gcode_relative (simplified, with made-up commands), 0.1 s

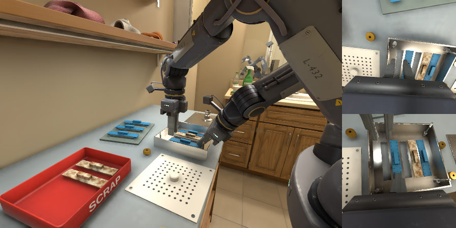R 443 138 27, 60 -2 -80, 22 -96 19, 0. L 530 197 65, 1 0 -100, 31 -95 0, 20. Base. Camera 185 593 301, 63 -71 -31, -74 -68 3

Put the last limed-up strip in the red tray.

T2 G91 G1 X-3.2 Y-24.2 Z-0.7 A-0.2 B-0.1 C-0.4 S18.9
